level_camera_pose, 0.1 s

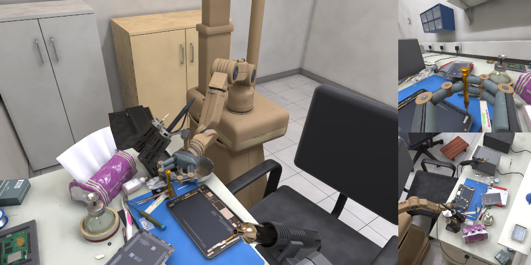R -76 488 518, -43 -2 -90, -90 0 43, 2, tips 0 -7 107, 10 9 110, -10 9 110. Camera 1337, 0 55 83, 100 0 0
R481622380457498410410500543002t500500500i500500500m500500500

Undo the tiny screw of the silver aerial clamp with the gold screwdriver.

R481622379438498422422500562000t500515483i500488494m500488494
